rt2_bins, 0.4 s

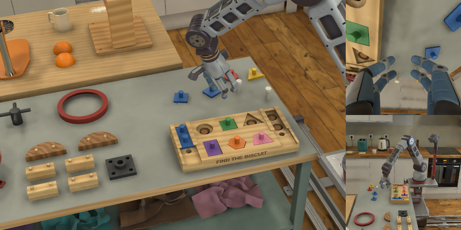R 592 -418 93, -32 -10 -94, 29 -96 0, 34, tips 19 -25 146, 18 25 146, -18 25 147, -18 -24 146. Base. Camera 1068 931 1126, -17 -76 -62, -97 26 -5

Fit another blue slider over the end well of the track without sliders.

0 122 64 125 128 128 128 187 128 128 128 128 128 128 128 128 128 128 128 128 128 128 128
